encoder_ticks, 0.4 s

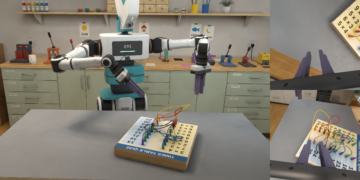R joints 76 42 -75 106 -92 53 -10, 504 -5 224, 24 67 -70, 94 -33 1, 28. L joints 105 60 -103 93 -83 89 51, 481 359 201, 0 0 -100, 34 -94 0, 28. Torso joints 377. Base. Camera 1744 -385 660, -92 25 -30, 26 97 1
2910,2524,1192,3259,1003,2648,1929,28,3241,2734,872,3107,1108,3062,2634,28,377,0,0,2048

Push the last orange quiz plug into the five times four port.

2953,2561,1207,3278,1053,2734,1923,28,3241,2734,872,3107,1107,3062,2634,28,377,0,0,2048
